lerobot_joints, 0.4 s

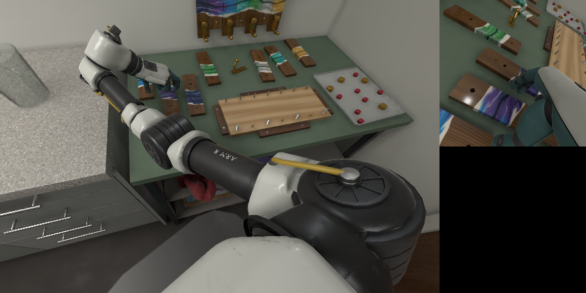R joints 62 -11 41 -45 -107 114, 633 -243 49, 17 -9 -98, -37 -93 2, 77, tips 15 1 124, 23 93 125, 6 93 125, -10 40 66, -22 39 60. Torso joints 292. Base. Head -39 54. Camera 86 -48 528, 40 -37 -84, -62 -78 5
{"j1.pos": 62.1, "j2.pos": -10.6, "j3.pos": 40.7, "j4.pos": -45.5, "j5.pos": -106.9, "j6.pos": 114.4, "grip.pos": 81, "thumb_x.pos": 15.0, "thumb_y.pos": 0.8, "thumb_z.pos": 124.3, "index_x.pos": 23.4, "index_y.pos": 93.4, "index_z.pos": 125.2, "middle_x.pos": 6.1, "middle_y.pos": 93.2, "middle_z.pos": 125.4, "ring_x.pos": -9.7, "ring_y.pos": 40.3, "ring_z.pos": 66.0, "little_x.pos": -21.6, "little_y.pos": 39.0, "little_z.pos": 59.7, "t1.pos": 292.5, "forward.pos": 0.0, "left.pos": 0.0, "turn_left.pos": 0.0, "pan.pos": -38.5, "tilt.pos": 53.9}

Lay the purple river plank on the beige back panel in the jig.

{"j1.pos": 58.8, "j2.pos": -10.8, "j3.pos": 47.8, "j4.pos": -47.1, "j5.pos": -109.4, "j6.pos": 111.2, "grip.pos": 81, "thumb_x.pos": 15.1, "thumb_y.pos": 0.2, "thumb_z.pos": 124.3, "index_x.pos": 23.7, "index_y.pos": 94.3, "index_z.pos": 125.7, "middle_x.pos": 6.0, "middle_y.pos": 93.4, "middle_z.pos": 125.5, "ring_x.pos": -9.8, "ring_y.pos": 40.3, "ring_z.pos": 66.3, "little_x.pos": -21.4, "little_y.pos": 39.0, "little_z.pos": 59.8, "t1.pos": 292.5, "forward.pos": 0.0, "left.pos": 0.1, "turn_left.pos": 0.0, "pan.pos": -38.5, "tilt.pos": 53.9}
